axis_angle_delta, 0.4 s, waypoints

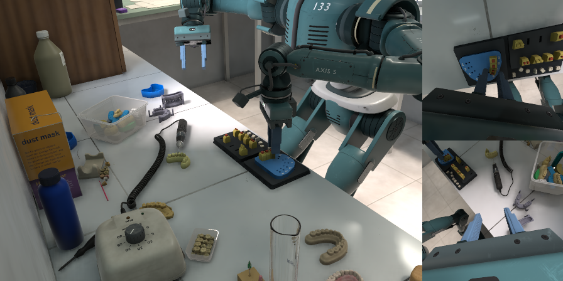R 396 -181 142, 32 54 -77, 86 -51 0, 50. L 404 226 53, 0 -1 -100, -41 -91 0, 21. Base. Camera 895 838 515, -41 -77 -49, -87 50 -6

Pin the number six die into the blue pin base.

right position: 0.1 0.0 -0.1; rotation: 0.15 -0.71 0.69 0.2
left position: 0.3 -3.2 2.0; rotation: 0.00 0.00 -1.00 22.0; gripper: 2.3
base: 0.0 0.0 0.0
